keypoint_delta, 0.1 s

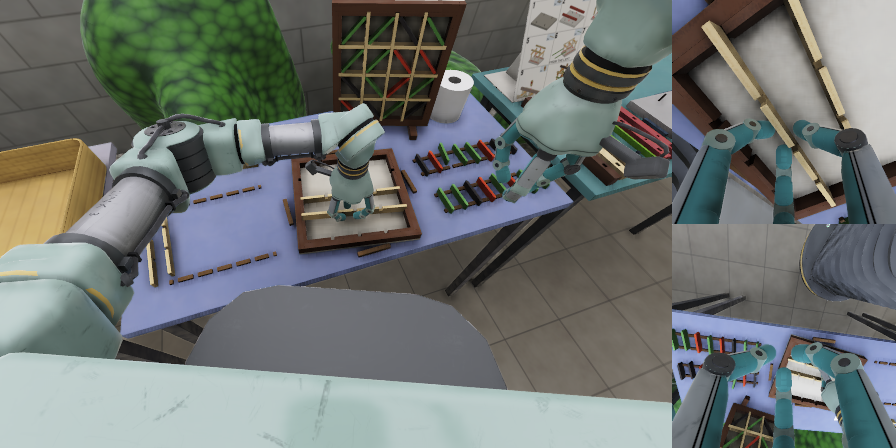R 258 319 273, 0 100 0, -100 0 7, 20, tips 0 -18 147, 16 9 146, -16 9 146. L 30 561 394, -1 100 3, -14 -3 99, 23, tips 0 20 147, 16 -10 146, -17 -10 146. Base. Camera 599, 0 84 54, 100 0 0

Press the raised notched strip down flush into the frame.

R500500500504500500495500500t500501499i500500500m500500500 L500491499499501505501501496t500500500i500500500m499500500
